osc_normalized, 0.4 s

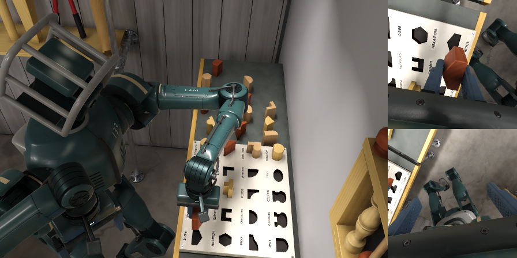R 291 -219 367, 0 0 -100, -35 -94 0, 110. L 384 57 146, 0 0 -100, -91 -42 0, 29. Base. Camera 653 -434 1124, -34 58 -74, 86 51 1

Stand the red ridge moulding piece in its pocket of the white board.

[0.000, 0.000, 0.000, 0.000, 0.000, 0.000, -1.00, 0.000, 0.000, 0.000, 0.000, 0.000, 0.000, 0.71, 0.026, -0.051, 0.000]
